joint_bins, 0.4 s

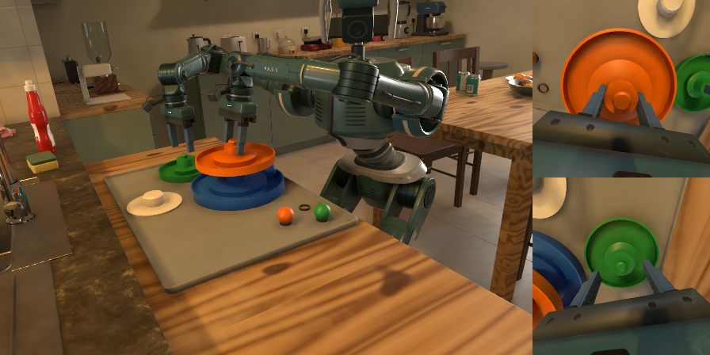R joints 129 58 -123 99 -70 88 -146, 454 -327 94, 0 0 -100, 1 -100 0, 74. L joints 109 -1 -88 81 96 -91 73, 442 -95 128, 21 -3 -98, -16 -99 0, 50. Torso joints 245. Base. Camera 1079 711 454, -63 -68 -38, -71 70 -7

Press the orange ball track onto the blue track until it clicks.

128 128 128 128 128 128 128 172 126 127 127 129 127 129 129 89 128 128 128 128
